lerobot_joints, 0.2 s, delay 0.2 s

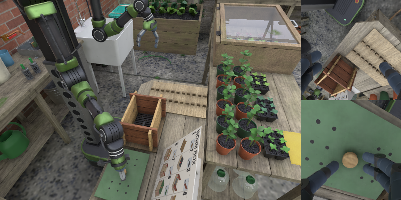R joints 37 8 78 -17 -52 -151, 448 -528 58, -3 5 -100, -50 86 6, 40, tips 0 -29 145, 12 28 147, -12 28 147. L joints 3 -10 139 0 -101 -144, 384 183 303, -8 -38 -92, 82 50 -28, 100, tips 0 59 146, 12 -58 147, -12 -58 147. Torso joints 837. Base. Camera 697 -822 864, -21 67 -71, 97 26 -4
{"right_j1.pos": 37.3, "right_j2.pos": 7.6, "right_j3.pos": 77.5, "right_j4.pos": -16.7, "right_j5.pos": -52.0, "right_j6.pos": -151.1, "right_grip.pos": 32, "right_thumb_x.pos": 0.0, "right_thumb_y.pos": -29.0, "right_thumb_z.pos": 145.3, "right_index_x.pos": 11.5, "right_index_y.pos": 28.1, "right_index_z.pos": 146.7, "right_middle_x.pos": -11.5, "right_middle_y.pos": 28.0, "right_middle_z.pos": 146.6, "left_j1.pos": 2.8, "left_j2.pos": -9.9, "left_j3.pos": 138.8, "left_j4.pos": -0.1, "left_j5.pos": -101.1, "left_j6.pos": -143.5, "left_grip.pos": 79, "left_thumb_x.pos": 0.0, "left_thumb_y.pos": 59.0, "left_thumb_z.pos": 145.8, "left_index_x.pos": 11.5, "left_index_y.pos": -57.9, "left_index_z.pos": 146.5, "left_middle_x.pos": -11.5, "left_middle_y.pos": -57.9, "left_middle_z.pos": 146.7, "t1.pos": 836.8, "forward.pos": 0.0, "left.pos": 0.0, "turn_left.pos": 0.0}

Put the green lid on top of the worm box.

{"right_j1.pos": 37.3, "right_j2.pos": 8.2, "right_j3.pos": 74.1, "right_j4.pos": -17.4, "right_j5.pos": -49.2, "right_j6.pos": -149.9, "right_grip.pos": 32, "right_thumb_x.pos": 0.0, "right_thumb_y.pos": -29.1, "right_thumb_z.pos": 145.3, "right_index_x.pos": 11.5, "right_index_y.pos": 28.2, "right_index_z.pos": 146.6, "right_middle_x.pos": -11.5, "right_middle_y.pos": 28.3, "right_middle_z.pos": 146.5, "left_j1.pos": 2.9, "left_j2.pos": -9.9, "left_j3.pos": 138.8, "left_j4.pos": -0.1, "left_j5.pos": -101.1, "left_j6.pos": -143.5, "left_grip.pos": 79, "left_thumb_x.pos": 0.0, "left_thumb_y.pos": 59.3, "left_thumb_z.pos": 145.8, "left_index_x.pos": 11.5, "left_index_y.pos": -58.2, "left_index_z.pos": 146.8, "left_middle_x.pos": -11.5, "left_middle_y.pos": -57.8, "left_middle_z.pos": 147.1, "t1.pos": 836.8, "forward.pos": 0.1, "left.pos": 0.2, "turn_left.pos": 0.0}
